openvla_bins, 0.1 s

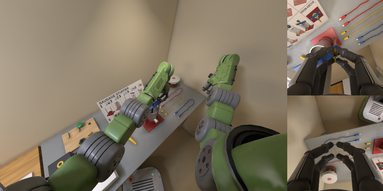R 505 -37 758, 0 66 75, -87 37 -33, 6, tips 18 -11 146, 18 11 147, -18 11 146, -18 -11 146. L 128 25 730, 1 67 74, 99 -10 7, 1, tips 19 8 146, 18 -9 147, -18 -8 147, -18 9 148. Base. Camera 824, 0 -66 -75

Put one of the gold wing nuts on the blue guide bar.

128 128 128 128 128 128 13 128 128 128 128 128 128 128 128 128 128 128 128 128 124 123 129 132 134 4 128 128 128 128 128 128 128 128 128 128 128 128 128 128 128
